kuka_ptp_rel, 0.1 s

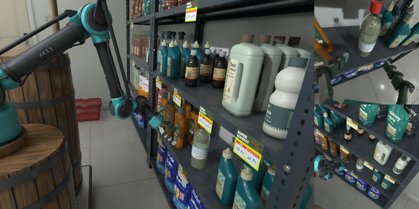R joints -109 58 165 -44 59 -119, 123 687 633, 39 68 -62, 87 -50 0, 104. Camera 937 311 1130, -89 29 -34, 29 95 4

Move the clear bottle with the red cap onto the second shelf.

END
